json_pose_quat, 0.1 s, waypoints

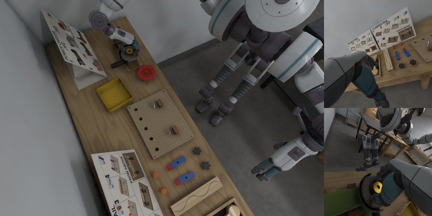R 536 -524 976, -2 1 -100, -58 81 2, 49, tips 21 24 153, 34 93 154, 9 92 154. L 551 381 1121, 0 0 -100, -100 0 0, 119, tips 21 14 152, 30 -130 154, 6 -130 154. Base. Camera 925 154 1868, -28 -27 -92, -72 69 1
{"right": {"position": [0.536, -0.524, 0.976], "rotation": [0.007, 0.305, -0.952, -0.008], "gripper": 0.049, "thumb": [0.021, 0.024, 0.153], "index": [0.034, 0.093, 0.154], "middle": [0.009, 0.092, 0.154]}, "left": {"position": [0.551, 0.381, 1.121], "rotation": [0.001, 0.707, -0.707, 0.001], "gripper": 0.119, "thumb": [0.021, 0.014, 0.152], "index": [0.030, -0.130, 0.154], "middle": [0.006, -0.130, 0.154]}, "base": [0.000, 0.000, 0.000]}

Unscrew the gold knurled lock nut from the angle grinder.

{"right": {"position": [0.536, -0.523, 0.977], "rotation": [-0.001, -0.156, -0.988, -0.011], "gripper": 0.041, "thumb": [0.021, 0.028, 0.153], "index": [0.034, 0.088, 0.154], "middle": [0.009, 0.088, 0.154]}, "left": {"position": [0.550, 0.381, 1.122], "rotation": [0.000, 0.707, -0.707, 0.000]}, "base": [0.000, -0.001, 0.000]}
